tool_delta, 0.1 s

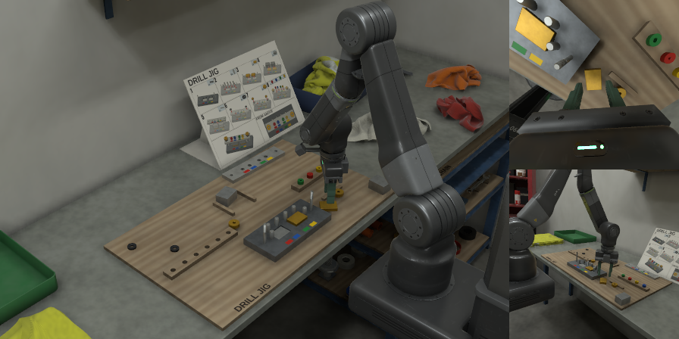R 210 1103 1551, 0 100 -1, -4 1 100, 43. Base. Camera 1163, 0 55 84, 100 0 0

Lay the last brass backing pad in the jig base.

R500500504500501503500 B500500500
